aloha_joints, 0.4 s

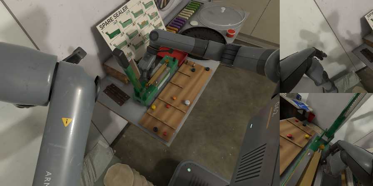R joints 30 42 -18 72 86 -81 -72, 591 -289 933, 0 6 -100, 18 98 6, 10, tips 15 29 123, 25 65 125, 6 45 64, -14 43 57. L joints 65 63 -35 118 65 -97 59, 582 167 1312, 0 0 -100, -100 0 0, 96, tips 17 13 122, 29 -106 123, 6 -107 125, -18 -107 121. Torso joints 782. Base. Camera 265 214 1660, 34 -44 -83, -85 -53 -7
[1.142, 1.107, -0.616, 2.053, 1.131, -1.686, 1.023, 1.00, 0.017, 0.013, 0.122, 0.029, -0.106, 0.123, 0.006, -0.107, 0.125, -0.018, -0.107, 0.121, 0.528, 0.739, -0.317, 1.265, 1.501, -1.408, -1.255, 0.10, 0.015, 0.029, 0.123, 0.025, 0.065, 0.125, 0.006, 0.045, 0.064, -0.014, 0.043, 0.057, 0.782, 0.000, 0.000, 0.000]

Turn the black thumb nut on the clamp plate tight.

[1.143, 1.106, -0.616, 2.054, 1.131, -1.688, 1.024, 1.00, 0.017, 0.013, 0.122, 0.029, -0.106, 0.123, 0.006, -0.107, 0.125, -0.018, -0.107, 0.121, 0.611, 0.716, -0.353, 1.152, 1.528, -1.504, -1.410, 0.00, 0.020, 0.052, 0.116, 0.023, 0.042, 0.116, 0.006, 0.044, 0.072, -0.013, 0.040, 0.064, 0.782, 0.000, 0.000, 0.000]
